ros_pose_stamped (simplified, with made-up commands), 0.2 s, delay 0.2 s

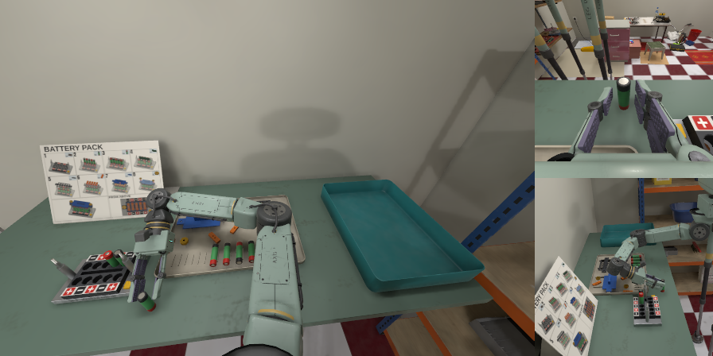R 489 269 52, -90 1 -44, 1 100 -1, 36. Base. Camera 243 -11 560, 81 -10 -58, -12 -99 0
pose: {position: {x: 0.4886, y: 0.2689, z: 0.0524}, orientation: {x: -0.009, y: -0.849, z: 0.001, w: 0.528}}
gripper: {position: 0.0360}
base: {forward: 0.0000, left: 0.0000, turn_left: 0.000}

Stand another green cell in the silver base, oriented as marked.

pose: {position: {x: 0.4838, y: 0.2689, z: 0.0569}, orientation: {x: -0.012, y: -0.914, z: 0.001, w: 0.406}}
